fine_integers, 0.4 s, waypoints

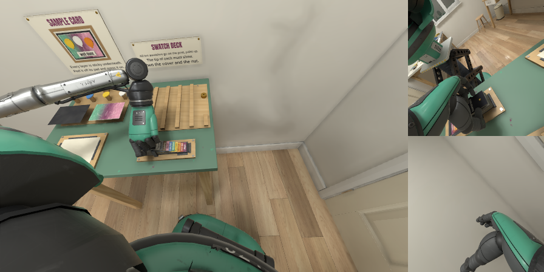R 502 -129 1256, 63 78 -4, 78 -62 11, 96, tips 15 -12 123, 21 106 124, 4 106 125, -13 107 122, -28 104 102. L 291 315 844, -1 4 -100, 92 40 1, 19, tips 17 -23 107, 17 -69 108, 6 -45 64, -10 -41 58, -22 -41 52. Base. Head 23 47. Camera 144 31 1244, 50 26 -82, 38 -92 -7
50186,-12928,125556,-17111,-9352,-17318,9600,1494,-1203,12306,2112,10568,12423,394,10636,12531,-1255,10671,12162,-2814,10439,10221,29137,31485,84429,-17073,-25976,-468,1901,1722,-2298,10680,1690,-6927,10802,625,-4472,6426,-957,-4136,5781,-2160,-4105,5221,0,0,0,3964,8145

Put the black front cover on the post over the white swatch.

50161,-12933,125592,-17108,-9353,-17320,9600,1492,-1200,12307,2113,10562,12425,393,10631,12533,-1256,10666,12164,-2813,10435,10224,29162,31468,84021,-17079,-25978,-467,377,1698,-2544,10555,1764,-6513,10661,623,-4423,6505,-977,-4022,5886,-2114,-4066,5287,-7,-8,-4,3962,8145
